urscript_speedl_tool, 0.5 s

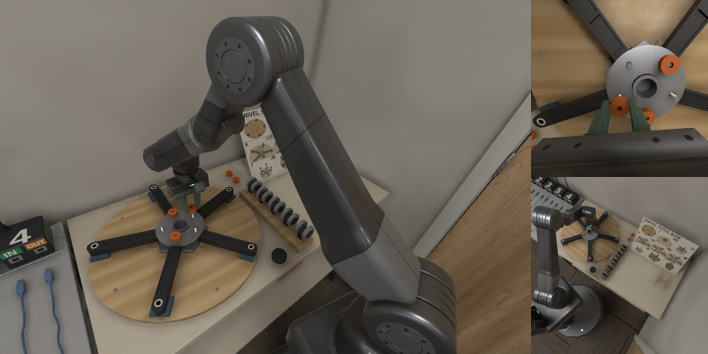R -186 555 544, 0 100 0, -75 0 -67, 29. Base. Camera 641, 5 61 79, 100 -9 0

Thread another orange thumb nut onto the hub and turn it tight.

speedl(in_tool([0.000, -0.001, 0.034, -0.01, 0.01, 0.03]), a=5)
rq_move(221)
set_base([0.000, 0.000, 0.000])
